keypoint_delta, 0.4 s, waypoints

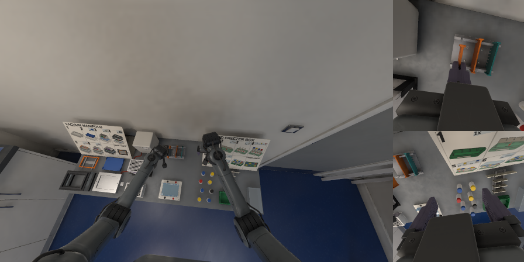R 67 774 234, 0 100 0, 100 0 -9, 94. L -208 944 297, 3 95 30, 100 0 -10, 3. Base. Camera 1038, 0 89 45, 100 0 0

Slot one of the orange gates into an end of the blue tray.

R500500500 L481495336497496511506496511
